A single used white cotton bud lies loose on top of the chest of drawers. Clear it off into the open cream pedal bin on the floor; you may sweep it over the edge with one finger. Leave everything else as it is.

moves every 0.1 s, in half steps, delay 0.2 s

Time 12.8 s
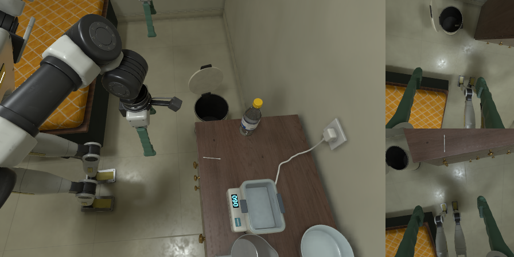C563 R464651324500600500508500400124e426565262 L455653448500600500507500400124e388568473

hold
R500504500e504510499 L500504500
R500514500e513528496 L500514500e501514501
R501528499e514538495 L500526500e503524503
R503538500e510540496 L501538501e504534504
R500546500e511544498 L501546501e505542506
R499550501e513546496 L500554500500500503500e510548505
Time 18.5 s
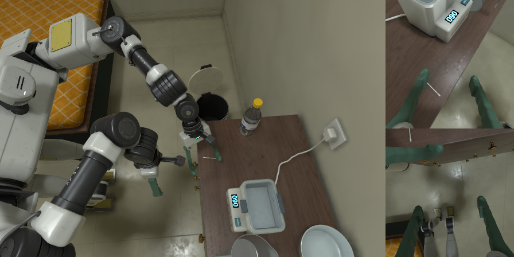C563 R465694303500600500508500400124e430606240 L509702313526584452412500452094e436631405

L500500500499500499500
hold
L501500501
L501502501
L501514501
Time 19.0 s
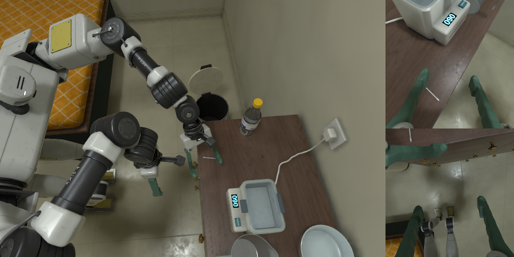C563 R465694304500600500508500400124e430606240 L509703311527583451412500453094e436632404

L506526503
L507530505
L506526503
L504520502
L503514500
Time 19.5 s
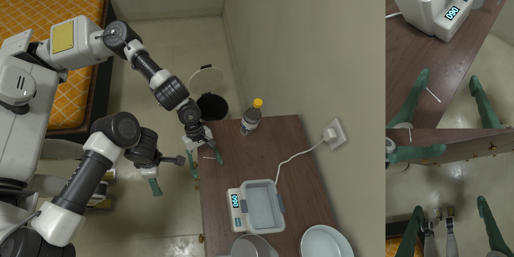C563 R465694304500600500508500400124e430606240 L510709312526583451412500453094e437636404

L500510500
L500508500
hold
L500502500
L500502500499500501500
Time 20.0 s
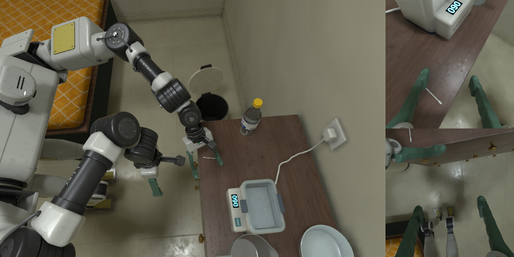C563 R465694304500600500508500400124e430606240 L510711312527583451412500452094e438637404

hold
L500502503
L501502510500500500500
L502502523
L501502531
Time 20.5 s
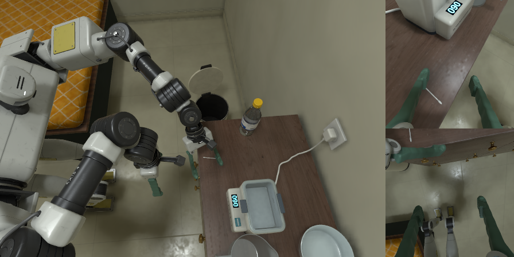C563 R465694303500600500508500400124e430606240 L510711313527583450412500453094e438637405

L502502536
L500502533
L497502532
L494502532e497494532
L491502532e495490534
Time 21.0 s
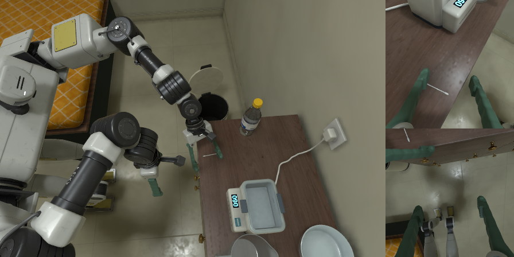C563 R465694303500600500508500400124e430606240 L510711320527583451412500453094e438637412

L488502532
L487500528
L489492521
L492484515
L500478508503496503500
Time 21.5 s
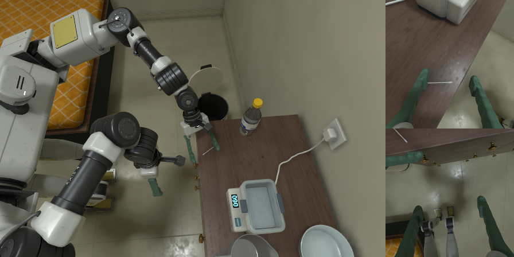C563 R465694304500600500508500400124e430606240 L508711328527583450412500453094e437636422

L507476507508490506500
L509482510514482509500
L510492518515476511500
L510496520515476511500
L509498519515478511500
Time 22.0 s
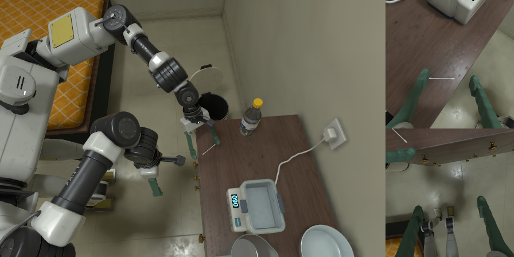C563 R465694303500600500508500400124e430606240 L509706332527588461419499442094e435630416

L506498513512484508500
L504498507507490505500
L501500504504494502500
hold
L500500500500500500500
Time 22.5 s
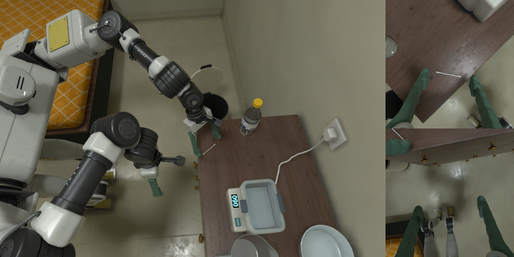C563 R465694303500600500508500400124e430606240 L511705336526592472427500432094e435628407

hold
L501502499
L506508497500504500500
L510516493500506500500
L510522493
L506522495
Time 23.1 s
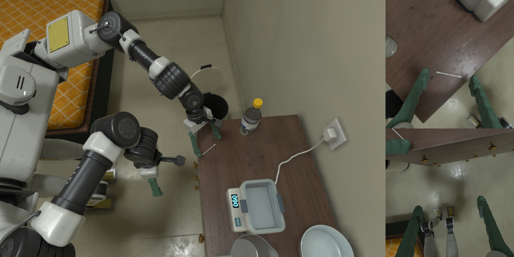C563 R465694304500600500508500400124e430606240 L511707335525593472426500433094e435629405

L503516497
L503512497
L503510497
L501508499
L500504500
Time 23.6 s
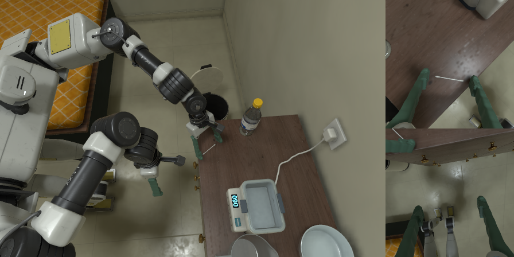C563 R465694304500600500508500400124e430606240 L513711334525593472426500433094e436632403

hold
hold
L500502500500502500490
L500500500500502500490
L500500500500500500471
hold
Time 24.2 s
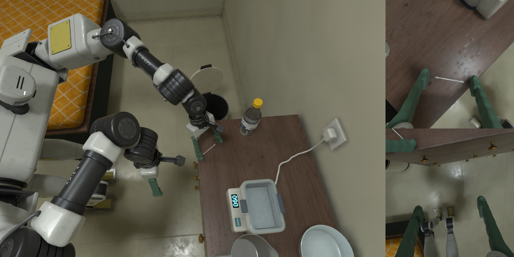C563 R465694303500600500508500400124e430606240 L513712334525593472425500434094e436632403

hold
hold
L500502500500500500495
L500500500
L500494503
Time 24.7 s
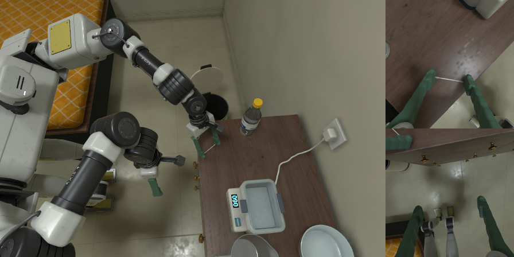C563 R465694304500600500508500400124e430606240 L513711334525593472425500434068e436632403

L498486504
L496476504e491476502
L494470505e490476501
L494472505
L496482504
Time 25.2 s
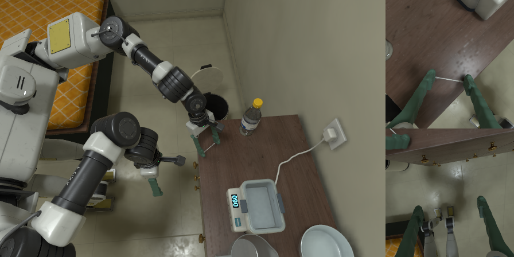C563 R465694304500600500508500400124e430606240 L512709335525593472425500434067e435629404

hold
L500496500
hold
hold
L502496514
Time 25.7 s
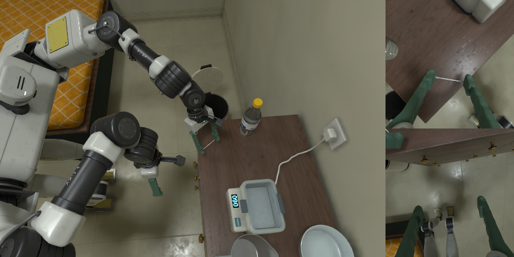C563 R465694303500600500508500400124e430607240 L511704336525593472425500434067e434627405

L505492533500498500500
L507486556500494503500
L510484574498492504500
L514486590498492504500
L515490600500490503500e491488565
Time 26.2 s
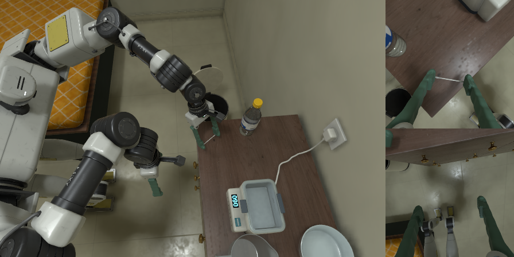C563 R465694303500600500508500400124e430607240 L512702342525593472427500432067e434626410

L514496606500490503500e490490566
L516504604499490501500e490498563
L517518603499488501500e493510558
L519528599501488501500
L518542594501488501500
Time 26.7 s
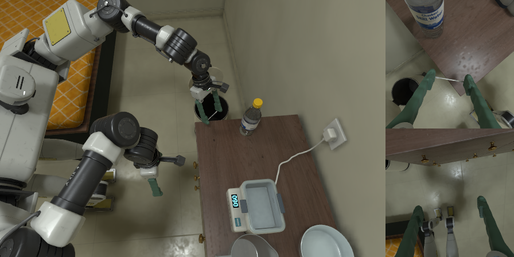C563 R465694304500600500508500400124e430606240 L517700370526593473433497426067e432624428

L517556587500488500500
L517566579500488497500
L516576572501488499500
L514582563501488499500
L514586557501488499500e500546527
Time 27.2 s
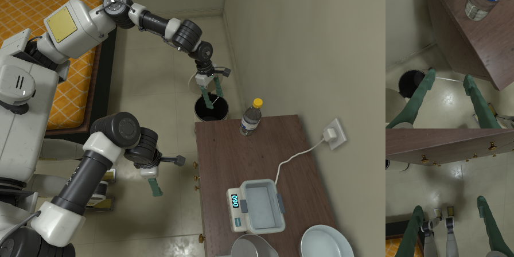C563 R465694304500600500508500400124e430606240 L521713395528593476442496419067e431632442

L513590556500488497500e500544527
L513590553500486497500e502552523
L512590549502486496500
L510594547502486496500
L512594549502486496500
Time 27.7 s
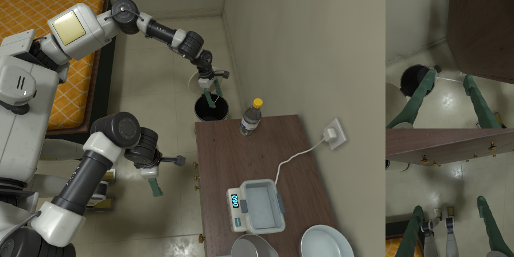C563 R465693304500600500508500400124e430606240 L525737411531593480452497412067e432646449

L510592550502484496500
L509592551502482496500e500556506
L509590551502482496500e499556501
L507590553500482494500e499562501
L506590554500480494500
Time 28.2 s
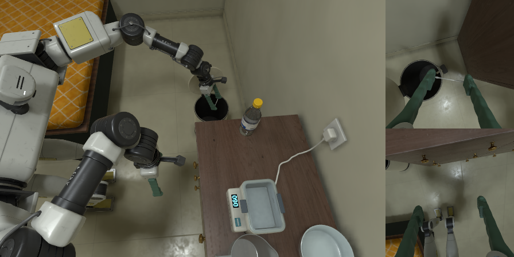C563 R465694304500600500508500400124e430606240 L528763425537592486466500406067e432663451

L504590555499480493500
L503588557500478492500
L501586558500476492500
L500586559502476490500
L495586561502476487500
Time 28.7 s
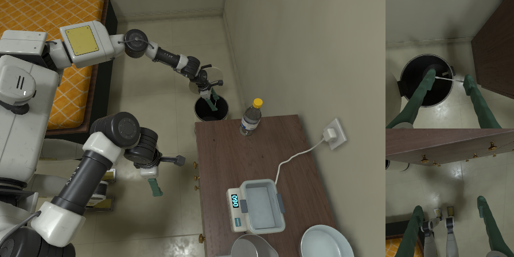C563 R465694303500600500508500400124e430606240 L530788440543590493484501401067e430681450

L491584559501474486500
L489578553501474486500
L488568543504478486500
L490552531502484487500
L492534521502488490500
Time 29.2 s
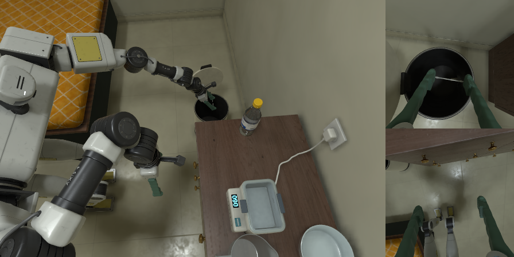C563 R465694304500600500508500400124e430606240 L528812456552585505508501400067e425702445

L497518508
hold
L499500499
hold
hold
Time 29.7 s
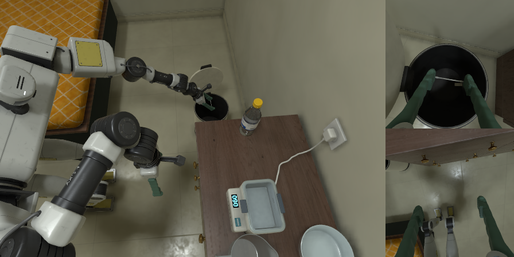C563 R465694303500600500508500400124e430606240 L526820461557581512517502401067e422711441

L500500500500500500523
hold
hold
hold
hold
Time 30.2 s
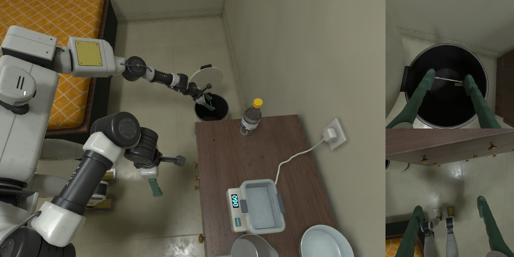C563 R465694303500600500508500400124e430606240 L526820461557581512517502402074e422711442

hold
hold
L500492497
L502480493e505470533
L505462490
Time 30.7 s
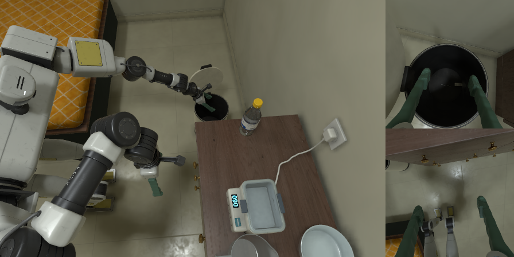C563 R465694304500600500508500400124e430606240 L526820461557581512517502402090e422711442

L504448486
L505432482
L507424478
L507430478e505444533
L505442482e506454522
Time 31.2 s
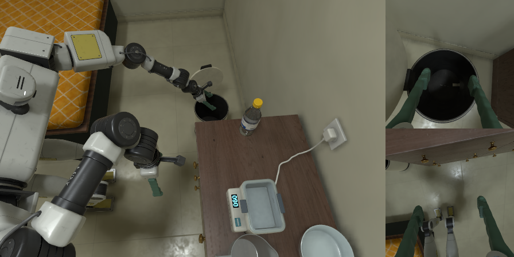C563 R465694304500600500508500400124e430606240 L527808458557581512517502402090e422698454

L503458489e502468514
L503474494
L502488496
hold
hold
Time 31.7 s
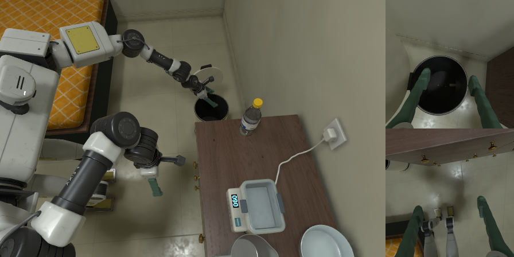C563 R465694304500600500508500400124e430606240 L528794454557581512517502402090e423688460

hold
hold
hold
hold
hold
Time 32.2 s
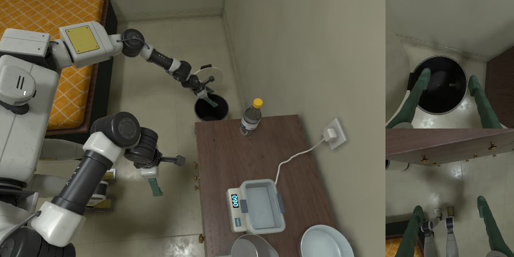C563 R465694304500600500508500400124e430606240 L528794454557581512517502401090e423687461

hold
hold
hold
hold
hold
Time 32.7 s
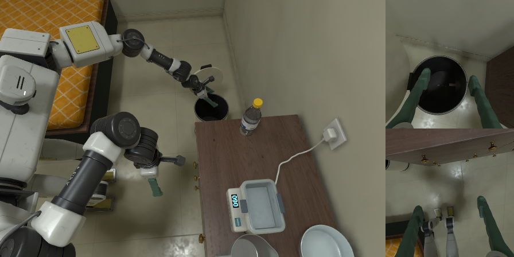C563 R465694303500600500508500400124e430606240 L528794454557581512517502401090e423687461

done
